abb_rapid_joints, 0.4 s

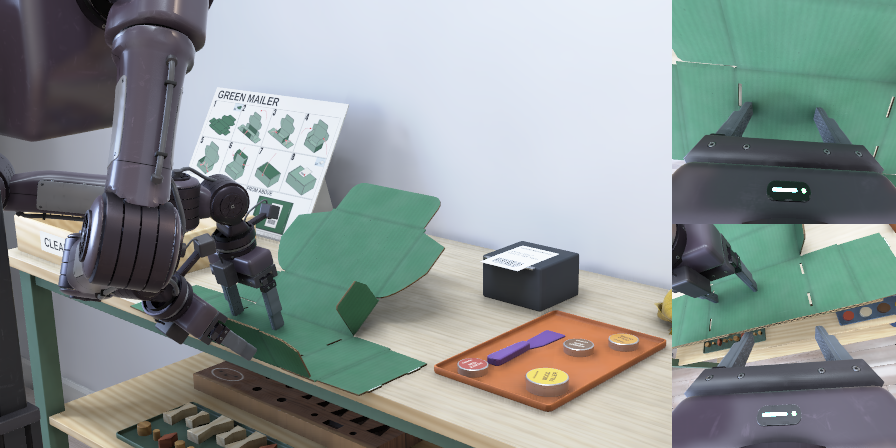R joints -29 21 -61 105 57 -19 20, 261 -55 48, 74 4 -67, -9 -98 -16, 89. L joints -4 6 -38 92 21 -72 17, 407 50 17, 25 0 -97, -2 -100 0, 90. Torso joints 932. Base. Camera -669 -1228 631, 68 68 -27, 70 -71 -4
T_ROB_R: MoveAbsJ [-29.4,21.1,-60.7,104.7,57.1,-19.3,20.1], vmax, fine, tool0;
T_ROB_R: g_MoveTo 89.0;
T_ROB_L: MoveAbsJ [-4.5,6.4,-37.8,91.7,20.7,-71.7,17.2], vmax, fine, tool0;
T_ROB_L: g_MoveTo 89.8;
Set_torso [931.9];
Set_base [0.0,0.0,0.0];

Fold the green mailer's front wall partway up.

T_ROB_R: MoveAbsJ [-29.3,21.5,-58.3,108.0,56.4,-24.7,17.7], vmax, fine, tool0;
T_ROB_R: g_MoveTo 80.0;
T_ROB_L: MoveAbsJ [-4.9,5.8,-37.0,90.0,19.8,-70.3,17.0], vmax, fine, tool0;
T_ROB_L: g_MoveTo 89.9;
Set_base [0.0,0.1,0.0];
